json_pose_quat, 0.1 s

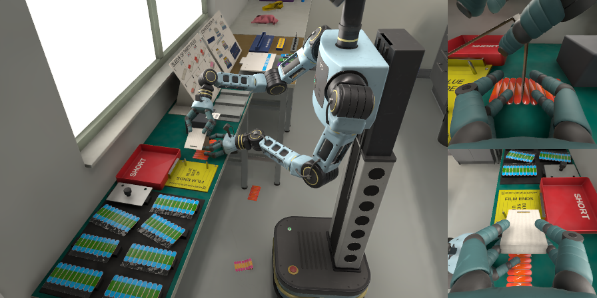R 554 -36 916, 12 73 -67, 99 -17 0, 38, tips 18 -27 131, 19 27 131, -19 39 131, -19 -35 132. L 526 -52 829, 95 -15 -27, -16 -99 0, 39, tips 19 18 131, 19 -37 131, -19 -24 131, -19 24 130. Base. Camera 335 1083 1675, 9 -79 -60, -100 -8 -3
{"right": {"position": [0.554, -0.036, 0.916], "rotation": [0.262, -0.698, -0.590, -0.309], "gripper": 0.038, "thumb": [0.018, -0.027, 0.131], "index": [0.019, 0.027, 0.131], "middle": [-0.019, 0.039, 0.131], "ring": [-0.019, -0.035, 0.132]}, "left": {"position": [0.526, -0.052, 0.829], "rotation": [0.048, 0.795, -0.065, 0.601], "gripper": 0.039, "thumb": [0.019, 0.018, 0.131], "index": [0.019, -0.037, 0.131], "middle": [-0.019, -0.024, 0.131], "ring": [-0.019, 0.024, 0.130]}, "base": [0.000, 0.000, 0.000]}

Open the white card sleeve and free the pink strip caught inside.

{"right": {"position": [0.554, -0.035, 0.918], "rotation": [0.263, -0.698, -0.590, -0.309], "gripper": 0.039, "middle": [-0.019, 0.032, 0.131], "ring": [-0.019, -0.025, 0.131]}, "left": {"position": [0.526, -0.052, 0.825], "rotation": [0.049, 0.798, -0.064, 0.598], "gripper": 0.040, "index": [0.019, -0.036, 0.131], "middle": [-0.019, -0.023, 0.131], "ring": [-0.019, 0.025, 0.133]}}
